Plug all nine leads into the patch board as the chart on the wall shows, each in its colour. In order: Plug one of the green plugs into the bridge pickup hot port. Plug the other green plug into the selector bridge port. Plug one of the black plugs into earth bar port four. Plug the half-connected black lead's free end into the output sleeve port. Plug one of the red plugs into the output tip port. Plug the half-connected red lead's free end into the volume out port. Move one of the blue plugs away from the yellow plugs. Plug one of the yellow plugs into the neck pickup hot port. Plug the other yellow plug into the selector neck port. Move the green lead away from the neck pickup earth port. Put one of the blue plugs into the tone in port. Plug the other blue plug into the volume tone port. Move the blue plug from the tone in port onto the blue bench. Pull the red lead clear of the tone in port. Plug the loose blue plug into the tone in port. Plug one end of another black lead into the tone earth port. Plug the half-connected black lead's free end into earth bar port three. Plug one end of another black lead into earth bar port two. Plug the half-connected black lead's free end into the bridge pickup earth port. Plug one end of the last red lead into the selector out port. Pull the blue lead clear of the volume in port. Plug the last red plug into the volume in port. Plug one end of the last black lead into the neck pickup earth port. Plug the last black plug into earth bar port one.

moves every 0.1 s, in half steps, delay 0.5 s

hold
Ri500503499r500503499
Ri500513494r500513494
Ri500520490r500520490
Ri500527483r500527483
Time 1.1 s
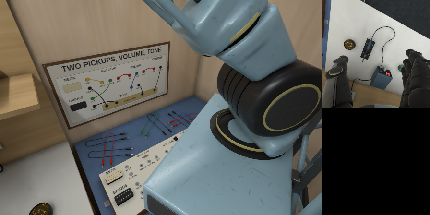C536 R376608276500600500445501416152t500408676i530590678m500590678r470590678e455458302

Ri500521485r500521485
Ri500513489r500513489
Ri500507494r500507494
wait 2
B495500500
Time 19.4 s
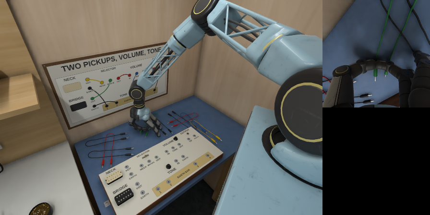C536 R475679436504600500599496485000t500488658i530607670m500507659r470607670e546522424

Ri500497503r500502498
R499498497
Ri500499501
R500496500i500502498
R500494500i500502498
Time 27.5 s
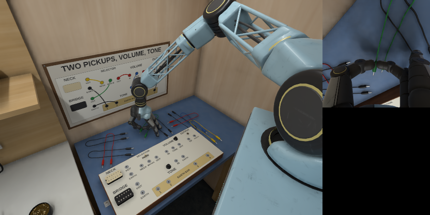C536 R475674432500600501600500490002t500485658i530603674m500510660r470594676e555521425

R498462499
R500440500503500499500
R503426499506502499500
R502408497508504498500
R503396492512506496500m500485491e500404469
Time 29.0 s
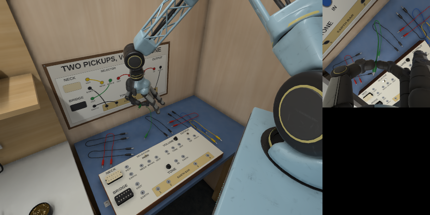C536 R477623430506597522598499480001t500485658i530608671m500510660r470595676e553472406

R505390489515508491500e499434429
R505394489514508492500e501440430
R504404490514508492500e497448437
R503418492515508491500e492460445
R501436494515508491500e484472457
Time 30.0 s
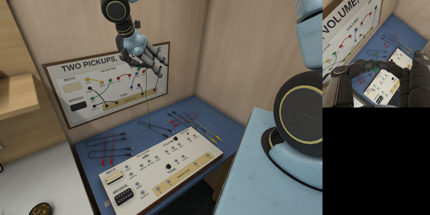C536 R479570425521586546594495466001t500486658i530608671m500510660r470595676e553438373

Rt500508495i500499501m500486492r500497501
R496504500501500498500r500500501
R480520497507502497500i500501499r500502499
R467540496513506494500
R473560495515508491500t500509495i500503498m500485491r500502499
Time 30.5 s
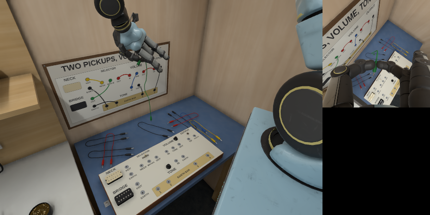C536 R480567425524584549593494464001t500485658i530607671m500510660r470593677e552437371

R486574492515508491500t500508495m500486492e431552539
R500584481515506491500t500510494m500484490e429556538
R504588467515506491500t500509494m500485490r500499500e423558532
R503586450515506491500t500510494m500484490r500499500e416558521
R503580434515508491500t500512493m500481488e415558511
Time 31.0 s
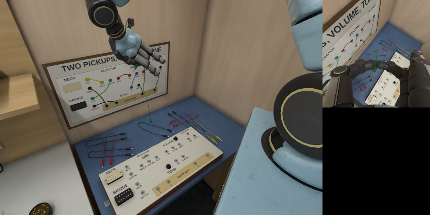C536 R475574424529579554592493460002t500485658i530603674m500510660r470593677e541443375

R508570420515508491500t500513491m500479485r500501500e412558502
R510564412515508491500t500515490m500476483e411560496
R509564406514506490500t500517489m500474481e408564490
R509564406512506489500t500518488m500473479e404572485
R508564408512508489500e404576480
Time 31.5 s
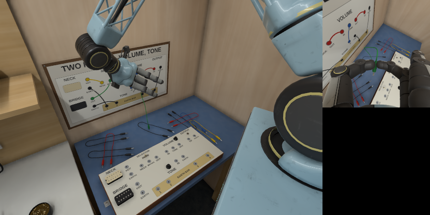C536 R476595415539568562588492454002t500485658i530604673m500510660r470593677e521458382

R509564409513508487500e404582476
R508564408513508487500e406588470
R508564408514506490500e410590463
R508566411512506489500e415594459
R509568414512508489500e420600455
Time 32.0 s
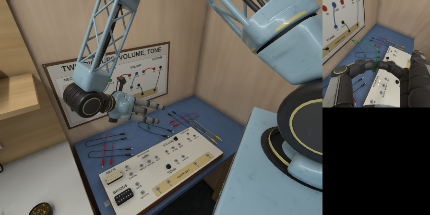C536 R478612391548556567585491447001t500486658i530604673m500510660r470594677e497475379

R508574420512508489500e425606453
R509580425509506489500e434608452
R509584433507504493500e444606453
R506586440505502496500t500516490m500475482e455600458
R506580452t500514491m500477484r500499500e467588465
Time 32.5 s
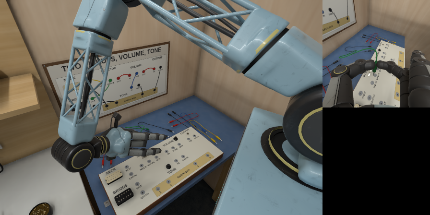C536 R481627370556544570581489442001t500486658i530604673m500510660r470594677e478494372

R504570463498500499500t500516490m500475482e478570475
R503554476t500517488m500472479r500501500e488552485
R501540487r500501500
R501522494
Rt500514491m500477484r500498501
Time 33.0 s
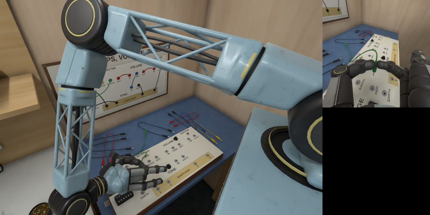C536 R483650351562534571577488438001t500486658i530604673m500510660r470594677e460526357

Rt500511493i500500499m500482488r500495502
Rt500508495m500486492
Ri500503498r500499500
R496502502r500502499
R488510509
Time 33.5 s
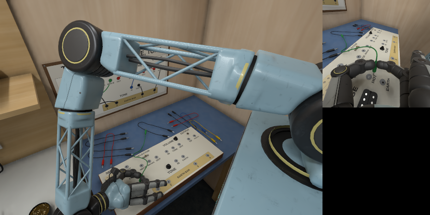C536 R483659348562534571577487438001t500486658i530604673m500510660r470594677e458535355

R484516511
R492518509i500505497r500502499
R500514504
R502508501
R500504500
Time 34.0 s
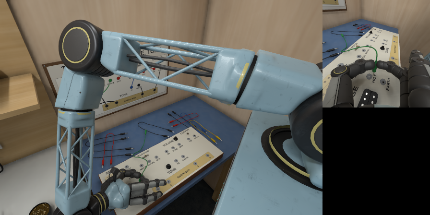C536 R482659348562534571578487438002t500485658i530603674m500510660r470592677e458535355

hold
Rt500510493m500484489r500501500
R498502499t500509494m500485490
Rt500510494m500484490r500499500
Rt500511493m500483489r500499500
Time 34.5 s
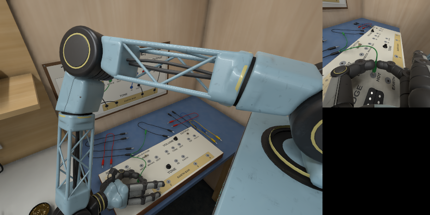C536 R481662350562534571577487438002t500485658i530607671m500510660r470594677e458538354

R498500496t500510494m500484490r500499500
R494498494t500511493m500482488
R490496489498500503500t500513491m500479486r500501500
R487496487493502507500t500514490m500478484
R490498486485502512500t500516489m500475483e516476531
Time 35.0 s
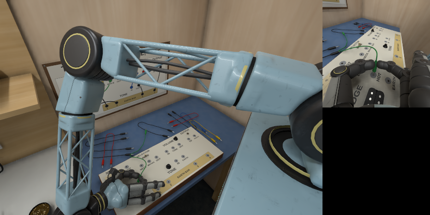C536 R481663350562534571577487438003t500485658i530607671m500511661r470594677e458538354

R491500488481504516500t500518487m500473480e523468543
R494502494481504516500t500519486m500473479
R496504495483502513500
R498506496488502509500
R498504496
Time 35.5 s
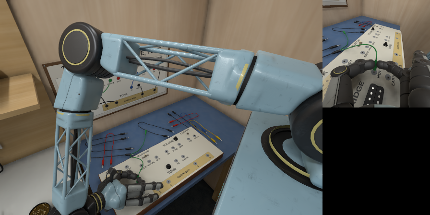C536 R479662347561541568578488438002t500485659i530607671m500510660r470595676e459535356

hold
hold
R498506496
R500510496
R499516494497500501500
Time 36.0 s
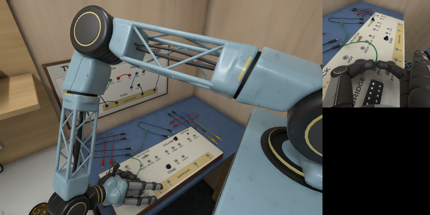C536 R478663347558554561577488438002t500485659i530607671m500510660r470595676e463529363

R498518496
R499520497
R499522497498500499500
R499522497
hold
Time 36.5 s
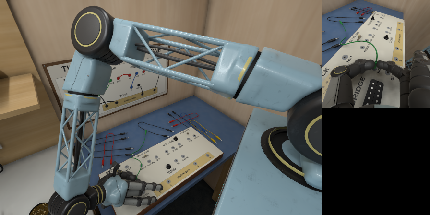C536 R478664347558554561577488437002t500485659i530607671m500510660r470595676e463530363

R502514497501500506500
hold
hold
R502512497t500514490m500478485
R502510497t500505497m500492496r500499500
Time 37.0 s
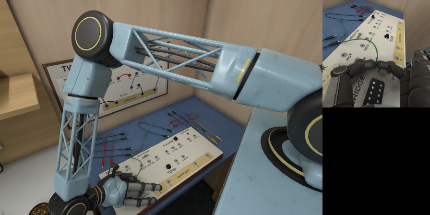C536 R478665347559553560577484438003t500485659i530607671m500511660r470596676e463532363

R502508497t500499500m500499500r500501500
R502506497m500501500r500501500
R501502498t500499500
Rm500501500r500499500
Rt500497500m500503500
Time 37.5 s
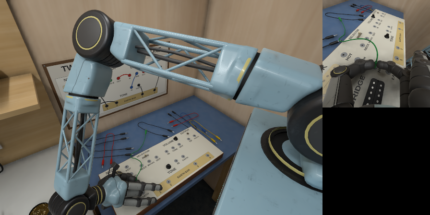C536 R478665347559554560577484438003t500484659i530607671m500510660r470595676e463531364

Rt500493499i500506496m500508500r500506497
R500502500t500493499i500507495m500508500r500514492
Rt500497499m500505500r500523485
Ri500511491r500521485
R497492498t500501500i500509492
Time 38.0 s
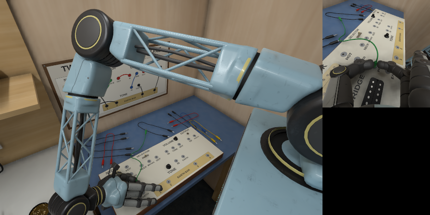C536 R478665346559554560577485438007t500482659i530607671m500512660r470597675e463531363

R491482492t500501500i500509493
R484464488502506501500i500509492
R481446486502514501500i500507493
R483438497500520500500i500505496
R490442513500526500500i500505496e524460534
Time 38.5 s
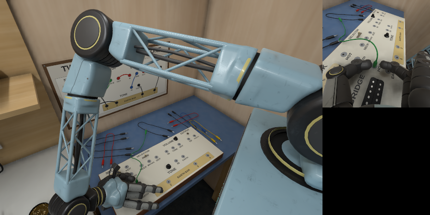C536 R478665346558554561577487438019t500477658i530616664m500520660r470622659e462530363

R497456527500530500500e531472548
R501474536502530501500e531486548
R502492542503530499500
R502496542501530498500
R502500542500530500500
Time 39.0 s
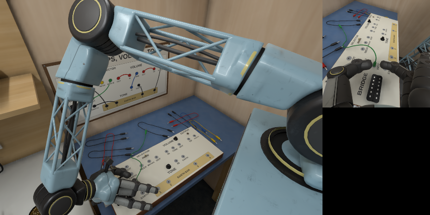C536 R474652344565555553569488428019t500478658i530622660m500520660r470624657e465520365

R504500543502528501500
R502500542502528501500
R501500540502528501500
R502500542503530499500
R504500543503530499500e536510541
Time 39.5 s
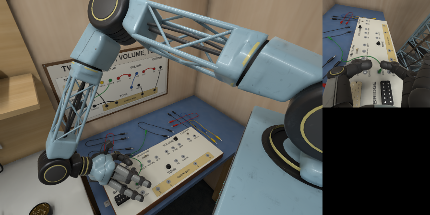C536 R475649354577554534547489412019t500478658i530625657m500520660r470624657e473518377

R504500543502528501500
R504500543500528500500
R502500542500528500500
R502502542502530501500
R504500543503530499500
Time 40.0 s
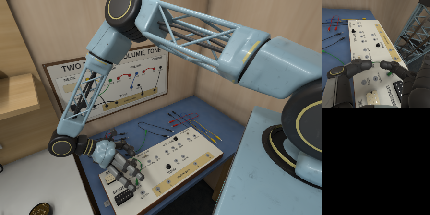C536 R475649364583554514522491403019t500478658i530625657m500520660r470624657e481520387

R506500544503528499500
R504500543500528500500
R505500541500528500500
R505500541502530501500e543510534
R505500541503530502500e543510534
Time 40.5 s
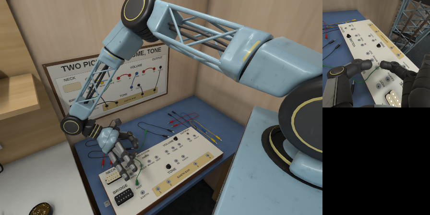C536 R476649374584555495499492400019t500478658i530625657m500520660r470624657e489521394

R505500541505530508500
R505498541506530513500
R507496542510530518500
R508496540513530520500
R508496540514530523500
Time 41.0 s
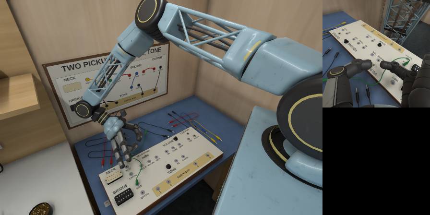C536 R477649385578555472470493405019t500478658i530625657m500520660r470624657e500524404

R506496539516530524500
R508496540517530522500
R507498538518530521500
R507498538519530519500
R507496538521530520500e566454511
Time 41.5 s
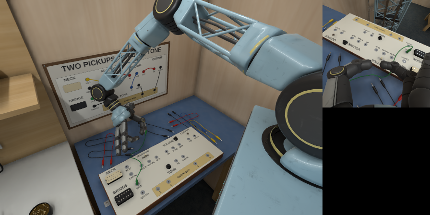C536 R478649395559569459447495415019t500478658i530625657m500520660r470624657e515516412

R507496538522530518500
R507496538522530518500
R506498536523530516500
R507498538524530515500
R507498538525530513500
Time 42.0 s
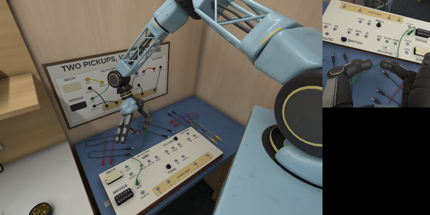C536 R479649404537583459429497430019t500478658i530625657m500520660r470624657e528507416

R507498535526530511500
R505504534525530509500
R503512533525528509500
R504526531526528507500
R503534525526528504500
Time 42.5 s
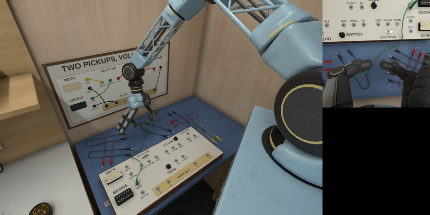C536 R480649415513595472411498454019t500478658i530625657m500520660r470624657e541492415

R501534517521524504500
R500524512517516503500
R502514508511510502500
hold
hold
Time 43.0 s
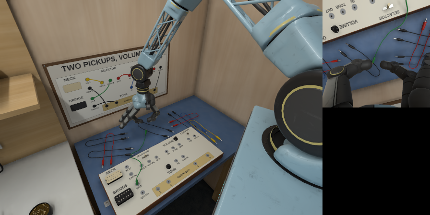C536 R481653424501600492402500479019t500478658i530625657m500520660r470624657e534484409

R500500500
hold
R498512503501502498500
R496530510500508500500
R496548514500512500500
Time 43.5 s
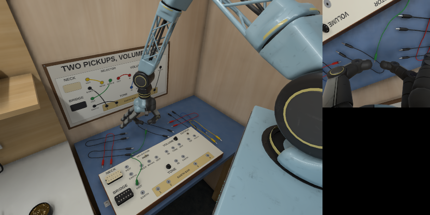C536 R481657426499600500401499488019t500478658i530625657m500520660r470624657e527483405

R497560517500512500500e484554518
R497570512500512500500e479562518
R496576510500512500500e474564515
R499564506502510501500e473554509
R499544502
R500524500
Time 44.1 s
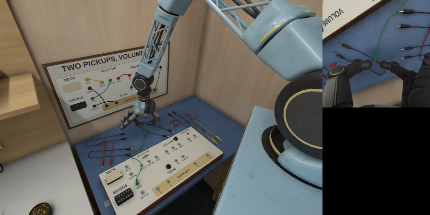C536 R481664428500600500400500493019t500478658i530625657m500520660r470624657e523491408

R500516500
R500510500
hold
hold
Rt500501500m500498500
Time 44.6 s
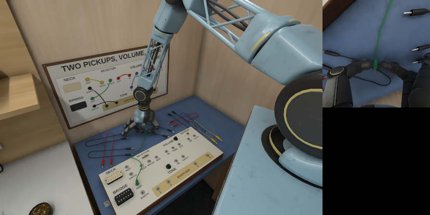C536 R480680430500600500400500501019t500478658i530625657m500520660r470624657e519503410

R500504500t500504500m500495500
hold
Rt500504501m500496501
Rt500503501m500496501
Rt500503501m500496501
Rt500503500m500495500
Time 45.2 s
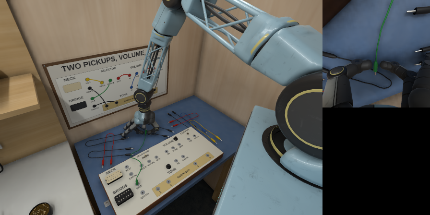C536 R480681430500600500400500501018t500478657i530625657m500519660r470624657e518504410

Rt500502498i500499501m500495497
Rt500508495i500496504m500485491r500494505
Rt500514491i500493506m500476483r500493506
Ri500492507m500478485r500492506
Rt500512494i500492506m500481489r500492506
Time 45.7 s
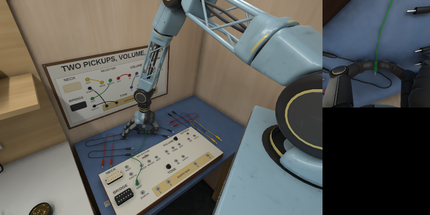C536 R480681430500600500400500501007t500483658i530625657m500513660r470624657e518504410

R498504499t500510495i500492506m500485492r500492506
Rt500509496i500494504m500486492r500492506
R501506498i500493505m500485491r500492505
Rt500510495i500493505m500484491r500492505
Rt500512494i500492505m500483490r500492505
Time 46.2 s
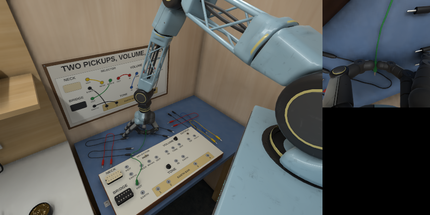C536 R480681430499600500400499501002t500484656i530619662m500510658r470618662e518504410

R506506499499500494500
Rt500512493i500492505m500481489
hold
R504506498t500513492i500492505m500480488r500492505
R504502498
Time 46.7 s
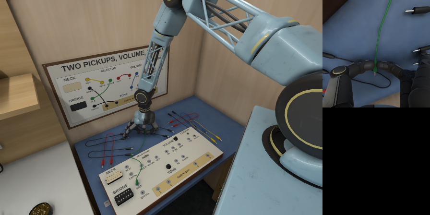C536 R479681430497600500400497501002t500485657i530615665m500510659r470614665e519504411

R504498498t500514491i500492505m500479487r500492505
R504490498i500492505m500479486r500492505
R503480499t500515491i500492505m500478486
R503470499t500515490i500492505m500477485r500493504
R500466500i500493504m500477484r500494504
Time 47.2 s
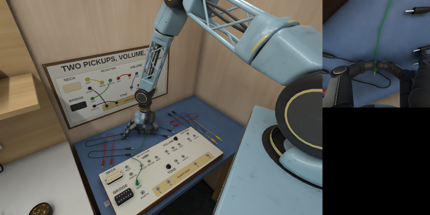C536 R480681430497600500400497501001t500485657i530614665m500509659r470613665e519504411

R500478500t500516489i500493504m500476483r500494504
Rm500475483r500494503
R500500500
Rt500517489i500497501m500474482r500496501
R501496498498500499500
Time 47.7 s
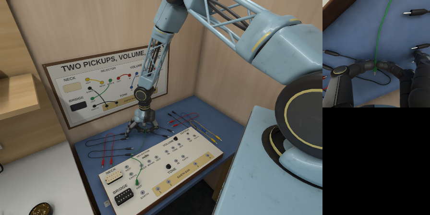C536 R480676430499600500400499501001t500485657i530603672m500510659r470604671e520499409

R503488492494498501500
R503474483487496502500
R507456469477492502500e576488526
R509440459468490502500e592488529
R511428445463488503500e604492530
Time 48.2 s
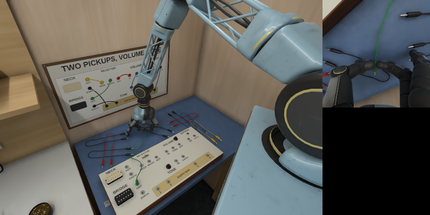C536 R480674430500600500400500501001t500485657i530596676m500510659r470596675e521498409

R513424437460488503500
R515424431458488502500
R513424430458488500500
R511430429457486497500
R512438427457486497500
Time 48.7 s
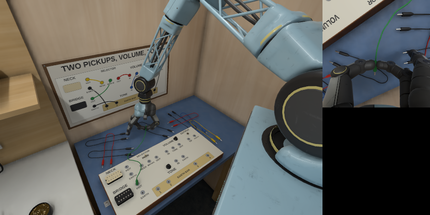C536 R482663423500598483400499495001t500485657i530595676m500510659r470595675e539495415

R514454429457486497500
R514472429457486497500
R512494427458486495500
R510510426459486493500
R510526426459486493500
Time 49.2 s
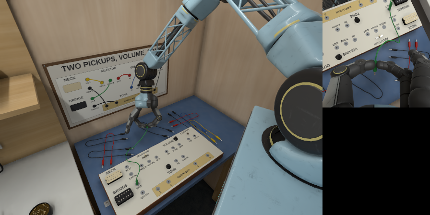C536 R485644404504587451401495484001t500485657i530595676m500510659r470595675e555495419

R509540428459484493500
R510556438460484492500e464628516
R506566449463486491500e460632508
R504564463469488493500e461622502
R504556474477490495500
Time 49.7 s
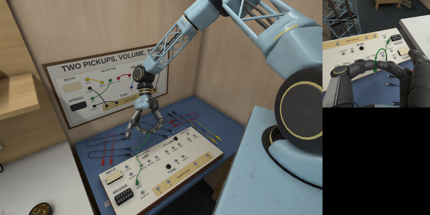C536 R489640385514565425404491474001t500485657i530595676m500510659r470595675e555511424

R503540488488494497500
R500526496
R498510499500498500500
hold
R500500500
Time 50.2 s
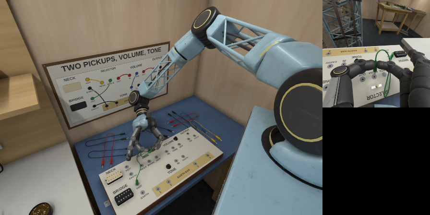C536 R491654372528537411407488466001t500485657i530595676m500510659r470595675e546542425

hold
hold
R496510502
R494520506
R496522502t500518488i500499501m500472480r500499501
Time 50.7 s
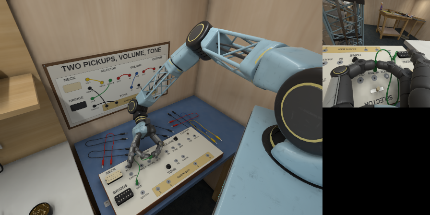C536 R491658371530534411408487464001t500485657i530595676m500510659r470595675e544546425

R498516499
R499510497
R498506499
hold
R500502500
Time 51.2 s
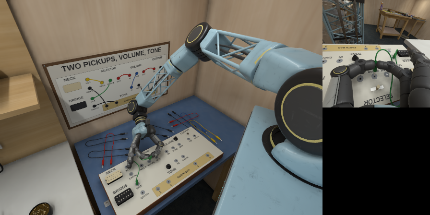C536 R491661371530534411408488464001t500485657i530595676m500510659r470595675e543549424

hold
hold
R498500503
R495500508502500501500
R493500512506502501500
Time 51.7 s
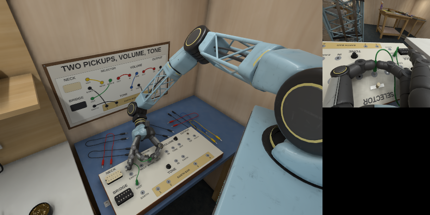C536 R490663371530534411408488464001t500485658i530595677m500510660r470594676e542550424

R490500515511502505500
R490500515519502507500
R490502515524504510500t500520487m500471479
R492504514524504510500
R495506511521502508500
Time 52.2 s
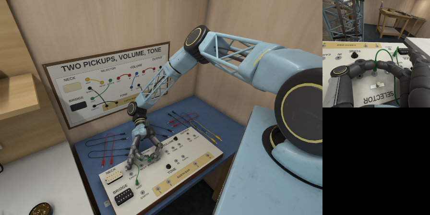C536 R490663372530534411408488464001t500485658i530595677m500510660r470594676e542549424

R496506507516502505500
hold
hold
hold
R495508508
